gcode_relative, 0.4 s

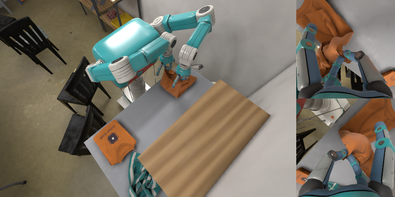R 298 78 207, 1 -1 -100, 100 1 1, 0, tips 0 -1 122, 76 0 122, 0 12 121, -76 0 122. L 425 82 207, 1 0 -100, 100 2 1, 1, tips 0 3 123, 75 0 122, 0 -11 122, -76 0 122. Base. Camera 663 -358 949, -35 25 -90, 69 72 -7

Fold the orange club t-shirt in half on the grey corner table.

T1 G91 G1 X3.9 Y-17.5 Z0.2 A0.0 B0.1 C-4.1 S0.6
T2 G91 G1 X3.6 Y-27.7 Z0.1 A0.0 B-0.2 C-4.2 S0.0
M100 (base) 0.4 -4.0 4.3
